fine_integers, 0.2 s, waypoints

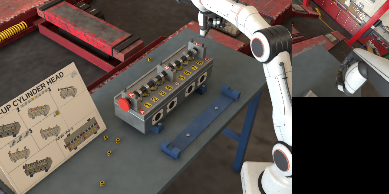R 308 -700 170, 0 -1 -100, -47 -88 1, 1, tips 24 49 155, 26 80 157, 9 64 89, -14 60 80, -31 59 73. Base. Camera 478 805 1178, 5 -73 -68, -100 -7 0
30801,-69981,17049,30418,-7574,30,132,2386,4900,15492,2579,7962,15707,914,6362,8945,-1406,6002,7976,-3089,5910,7254,0,0,0

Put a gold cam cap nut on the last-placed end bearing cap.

33300,-66473,20353,31010,-5180,-13,0,2525,5552,15238,2739,7381,15445,915,6365,8935,-1426,6039,7934,-3034,5905,7253,-2,-2,0
